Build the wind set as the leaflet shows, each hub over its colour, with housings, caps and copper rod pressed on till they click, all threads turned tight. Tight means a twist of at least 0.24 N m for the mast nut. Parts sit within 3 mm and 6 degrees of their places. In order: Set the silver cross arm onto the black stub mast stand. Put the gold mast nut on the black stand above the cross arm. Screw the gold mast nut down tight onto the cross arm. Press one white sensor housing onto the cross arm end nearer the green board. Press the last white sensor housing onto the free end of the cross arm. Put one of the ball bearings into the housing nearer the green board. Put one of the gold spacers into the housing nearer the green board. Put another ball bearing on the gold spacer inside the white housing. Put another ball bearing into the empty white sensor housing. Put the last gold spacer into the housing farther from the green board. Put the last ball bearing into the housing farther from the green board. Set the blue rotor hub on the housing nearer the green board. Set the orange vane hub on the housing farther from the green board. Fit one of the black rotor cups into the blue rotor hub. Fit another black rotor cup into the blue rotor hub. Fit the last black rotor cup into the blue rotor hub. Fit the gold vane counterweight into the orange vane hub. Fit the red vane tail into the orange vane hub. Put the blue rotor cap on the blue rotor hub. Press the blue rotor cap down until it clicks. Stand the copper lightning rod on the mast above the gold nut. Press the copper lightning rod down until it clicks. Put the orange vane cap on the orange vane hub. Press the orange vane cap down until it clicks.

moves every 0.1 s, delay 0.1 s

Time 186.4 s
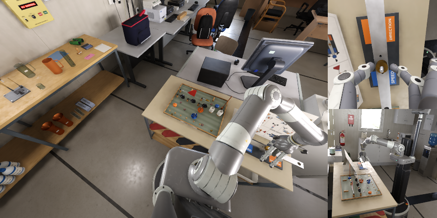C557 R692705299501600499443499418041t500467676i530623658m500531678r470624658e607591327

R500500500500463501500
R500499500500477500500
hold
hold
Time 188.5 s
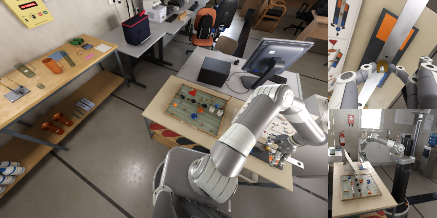C557 R692705299499600499489499401028t500473676i530605672m500524678r470609668e610586322

Rt500524491i500504498m500465484r500492504
R500498500t500527489m500461481r500492504
R500497500501501499500t500529487m500457477r500493504
R500497499501505499500t500530486m500455475
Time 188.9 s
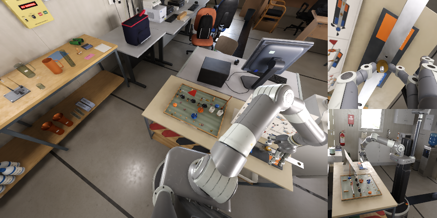C557 R692705299499600499489499401028t500473676i530607671m500524678r470599674e610586322

R500497499501509500500
R500497499500510500500m500456476
R501497499500511500500
R501497499501511500500
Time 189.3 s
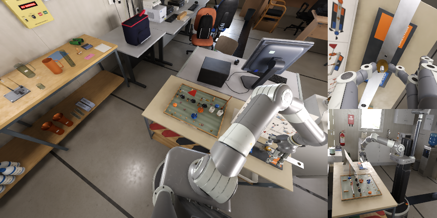C557 R691705299499600500479499402026t500474675i530607671m500523677r470595676e609586323

R502497498501511499500
R502497498500512499500
R502497498500511499500
R503497498500507500500
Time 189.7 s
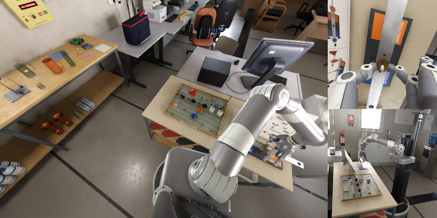C557 R691705300499600500463500407025t500474675i530607671m500522677r470595676e609588324

hold
hold
hold
hold
R503497497501506499500
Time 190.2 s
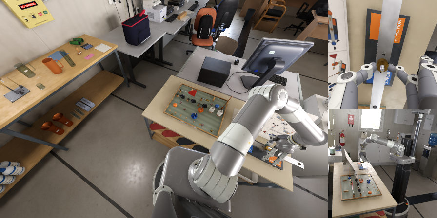C557 R691705300499600500459499409025t500474675i530607671m500522677r470595676e609589324

R503497497500510499500
R503497497500511499500
R503497497500511499500
R503497497500511499500e498504503
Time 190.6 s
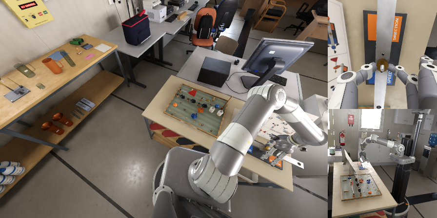C557 R691705300499600500450500413025t500474675i530607671m500522677r470595676e608589325

R502497497500511500500
R501497497500511500500
R501497498500511500500
hold
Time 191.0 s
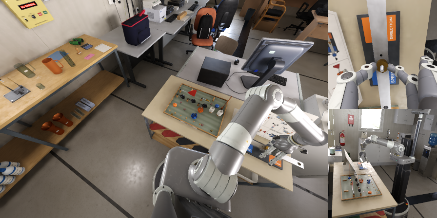C557 R691705300499600500438500422025t500474675i530607671m500522677r470595676e607591326

hold
hold
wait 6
R500500500500500500500
hold
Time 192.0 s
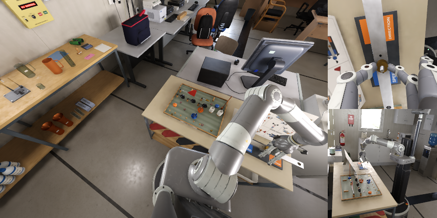C557 R691705299499600499434499424025t500474675i530607671m500523677r470595676e607592327

hold
hold
R500500500500500500500
hold
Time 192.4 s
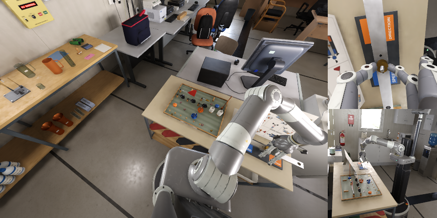C557 R692705300499600499435498424025t500475675i530607671m500523677r470595676e607592327

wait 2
Rt500520492m500468485
Rt500506498i500501500m500490497
Rt500499500m500501500
Rt500498500m500502500
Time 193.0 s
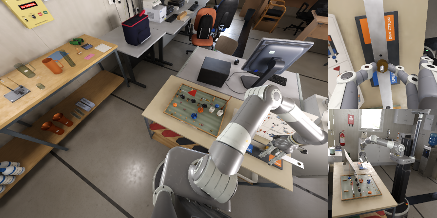C557 R692705300499600498436498423025t500474675i530607671m500523677r470595676e607592327

Rt500497500i500500501m500503500
Rt500496500m500505500r500502499
Rt500494500i500508494m500506500r500515491
Ri500513491r500517491
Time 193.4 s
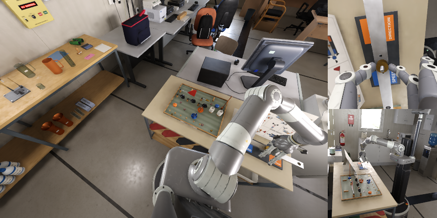C557 R692705300499600499435498424032t500471675i530605672m500527678r470595676e607592327

Rr500516490
Rt500499500i500509493r500515489
Rt500500501i500511491r500513490
hold
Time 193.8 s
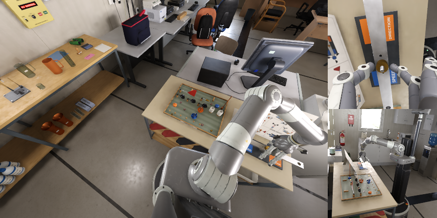C557 R692705300499600499435498424042t500466675i530615665m500531678r470614665e607592327

Rr500505496
Ri500504496
Ri500502498
R500498500500501500500t500505500m500496500
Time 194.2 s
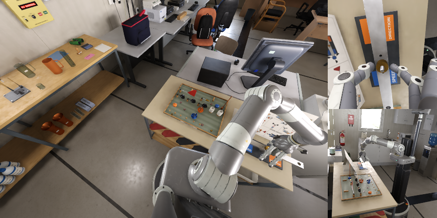C557 R692705300499600499435498424042t500466676i530623658m500531678r470623658e607592327

R500491499501503499500m500490500r500502498
R499483499t500505500m500495500
R496471502t500505500m500496500
R492464508500498500500t500505500m500497500
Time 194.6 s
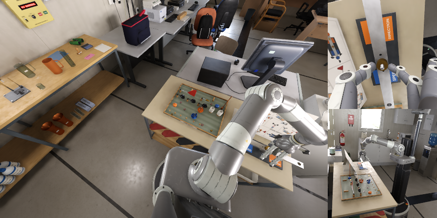C557 R692701299500600500433500425031t500471676i530622660m500525678r470622659e606590327

R482467520500493500500t500504499i500502498m500494499
R472476532500489500500t500512496i500499500m500481494r500499500
R467488539499487500500t500504499i500502498m500495499r500502498
R466498541498486501500t500510497i500500499m500488496r500500499
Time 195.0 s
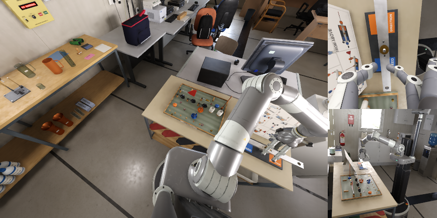C557 R684687308501600500441501420018t500477675i530621661m500518676r470621660e596578330

R466502542499485501500t500496502i500506495m500509503r500505496
R465502542500485500500i500503497m500509503
R464501542499486500500i500507494r500505496e465496512
R465501542499486500500r500505496e466498511
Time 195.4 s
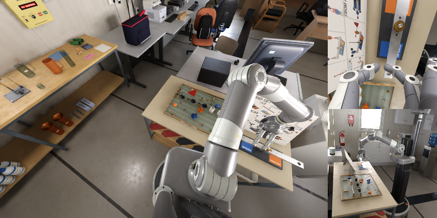C557 R669687326501600499460500408014t500479675i530621660m500517677r470620661e580574336

R465502542499486501500e468498509
R465502542499486501500
R465501542500486500500
R465501542500486500500r500502498
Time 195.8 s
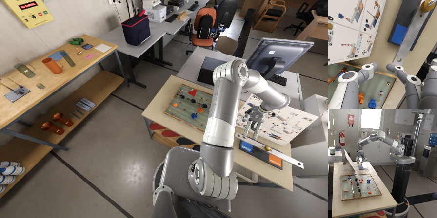C557 R653688345501600497481498402021t500477676i530625657m500521678r470623658e565573340

R465501541499485501500
R466502542499485501500
R466502542500486500500
R465501542500486500500r500503497
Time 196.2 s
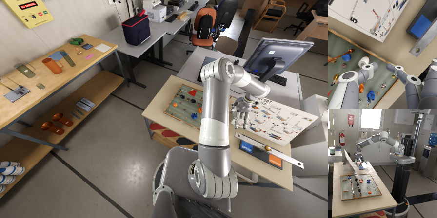C557 R638688363501600496503496400022t500477676i530625657m500521678r470623659e553572342

R465501541499486500500
R466504540499487501500
R471512535500488501500
R478519527500490501500
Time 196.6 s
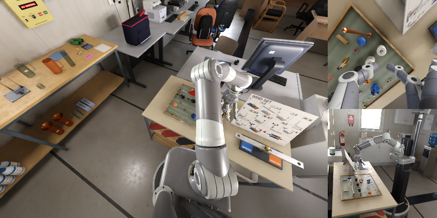C557 R622689382502600495524495403022t500477676i530625657m500521678r470622659e544574343

R485518517500494500500
R493512509500497500500
R497505504
hold
